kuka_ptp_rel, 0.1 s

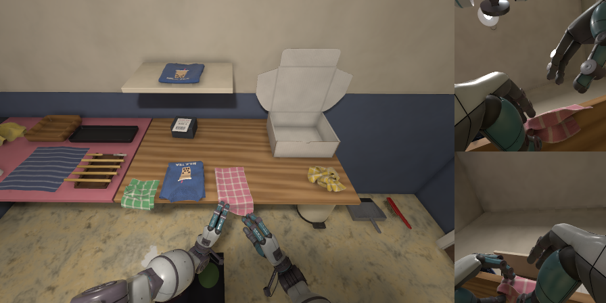R joints 9 14 -16 75 -12 65 27, 550 -78 748, 76 64 -5, 4 3 100, 60, tips 21 18 153, 30 98 154, 6 98 154. L joints 42 13 -75 40 44 102 -19, 624 12 749, 84 -42 33, 38 3 -93, 35, tips 21 -28 154, 30 -84 155, 6 -84 156. Torso joints 524. Base. Head 0 43. Camera 165 0 1503, 73 0 -68, 0 -100 0

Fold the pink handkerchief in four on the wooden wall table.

R: GRIP(59.9)
L: PTP_REL {A1 -0.05, A2 -0.03, A3 0.00, A4 -0.01, A5 -0.04, A6 0.03, A7 -0.05}
L: GRIP(22.1)
L: SET_thumb({thumb_x 0.0, thumb_y -3.4, thumb_z -0.5})
L: SET_index({index_x 0.0, index_y 1.4, index_z -0.5})
L: SET_middle({middle_x 0.0, middle_y -4.0, middle_z -0.2})
